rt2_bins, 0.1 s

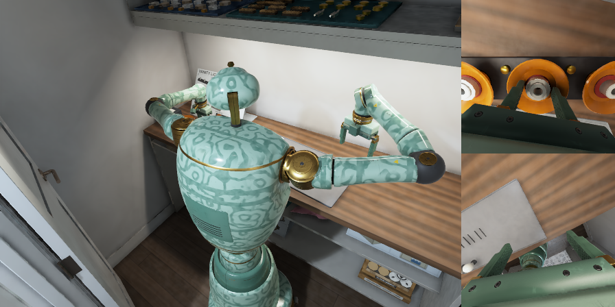R 370 -335 1087, -2 0 -100, -39 -92 1, 110. L 475 503 908, 0 0 -100, 13 99 0, 54. Base. Camera -541 -443 1772, 62 48 -63, 54 -83 -10

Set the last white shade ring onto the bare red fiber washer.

0 128 128 128 128 128 128 0 127 128 130 128 128 128 116 128 128 128
